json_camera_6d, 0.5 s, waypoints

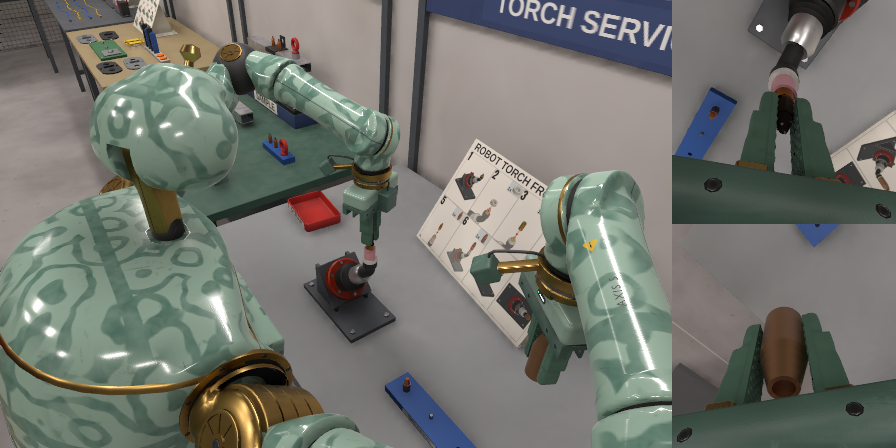R 241 160 566, 3 81 59, -5 -59 81, 29. L 65 22 919, 2 81 58, 61 -47 64, 12. Base. Camera 1626, -3 -81 -58
{"right": {"position": [0.241, 0.160, 0.566], "rotation": [-0.999, 0.049, -0.021, -0.046, -0.587, 0.808], "gripper": 0.029}, "left": {"position": [0.065, 0.022, 0.919], "rotation": [-0.794, -0.339, 0.504, 0.607, -0.474, 0.637], "gripper": 0.012}, "base": [0.000, 0.000, 0.000]}

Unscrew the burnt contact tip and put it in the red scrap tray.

{"right": {"position": [0.242, 0.161, 0.566], "rotation": [-0.998, 0.055, -0.028, -0.055, -0.586, 0.808], "gripper": 0.019}, "left": {"position": [0.065, 0.023, 0.918], "rotation": [-0.902, 0.264, -0.342, -0.432, -0.519, 0.738], "gripper": 0.000}, "base": [0.000, 0.001, 0.000]}
